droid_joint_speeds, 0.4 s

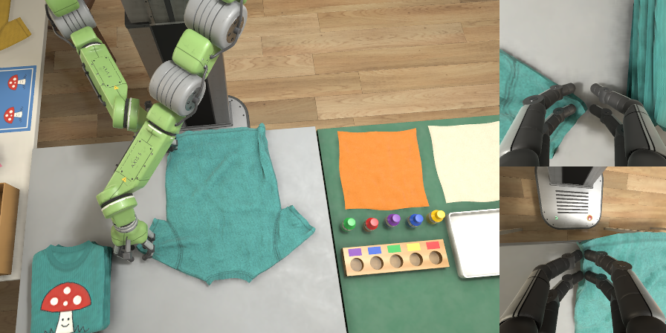R joints -25 -39 23 104 161 102 81, 243 -62 27, -3 23 -97, -2 97 23, 0, tips 19 -7 147, 18 9 148, -18 10 146, -18 -6 146. L joints -41 35 15 19 1 -60 157, 566 -158 23, 37 -5 -93, 2 -100 6, 22, tips 19 19 147, 18 -19 147, -18 -18 146, -18 19 147. Torso joints 823. Base. Camera 725 146 1179, -32 3 -95, 10 100 0

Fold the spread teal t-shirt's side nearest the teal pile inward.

[0.00, 0.00, 0.00, 0.00, 0.00, 0.00, 0.00, 1.00, 0.000, 0.000, 0.000, 0.000, 0.000, 0.000, 0.000, 0.000, 0.000, 0.000, 0.000, 0.000, 0.00, -0.06, 0.04, 0.03, -0.01, 0.00, -0.03, 0.93, 0.000, -0.019, 0.000, 0.000, 0.018, 0.000, 0.000, 0.018, -0.002, 0.000, -0.018, 0.000, 0.000, 0.000, 0.000, 0.000]
